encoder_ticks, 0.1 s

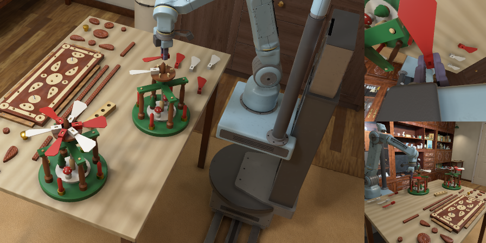R joints -18 13 15 104 -26 77 -30, 430 210 189, -2 -2 -100, 67 -74 0, 15. Torso joints 373. Base. Camera -42 1494 1163, 20 -69 -69, -93 -35 8
1849,2193,2215,3236,1755,2921,1709,15,373,0,0,2048

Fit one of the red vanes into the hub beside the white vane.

1825,2204,2252,3132,1692,3054,1563,0,373,0,0,2048
